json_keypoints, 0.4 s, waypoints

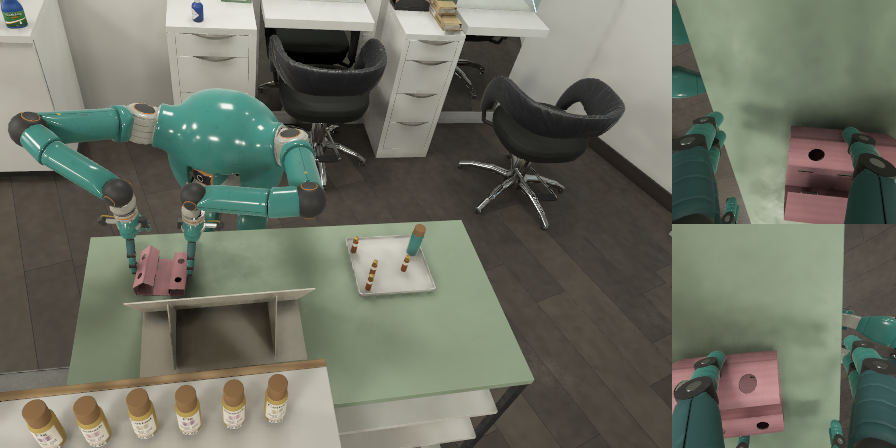R 427 -151 41, -7 6 -100, -99 -14 6, 126, tips 0 -75 145, 12 74 147, -12 74 147. L 404 -1 40, -5 -9 -100, 98 16 -6, 126, tips 0 75 145, 12 -74 147, -12 -74 147. Base. Camera 1370 344 1265, -69 4 -73, -9 99 13
{"right": {"points": [436.1, -158.1, 160.0, 499.3, -140.3, 35.8, 355.0, -160.9, 45.3], "thumb": [0.0, -75.4, 145.4], "index": [11.5, 73.6, 146.9], "middle": [-11.5, 74.3, 146.8]}, "left": {"points": [409.9, 8.9, 159.0, 476.0, 10.4, 35.1, 332.1, -13.2, 44.2], "thumb": [0.0, 75.1, 144.9], "index": [11.5, -73.9, 146.8], "middle": [-11.5, -73.9, 147.0]}, "base": [0.0, 0.0, 0.000]}

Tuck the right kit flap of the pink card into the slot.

{"right": {"points": [435.6, -152.1, 158.9, 497.8, -133.3, 34.3, 353.8, -155.7, 44.7], "thumb": [0.0, -74.0, 146.0], "index": [11.5, 72.9, 146.9], "middle": [-11.5, 74.2, 146.8]}, "left": {"points": [410.1, 7.6, 159.3, 476.3, 7.8, 35.4, 332.2, -14.1, 44.5], "thumb": [0.0, 75.1, 145.9], "index": [11.5, -73.7, 146.9], "middle": [-11.5, -74.0, 147.1]}, "base": [-0.1, 0.0, 0.000]}
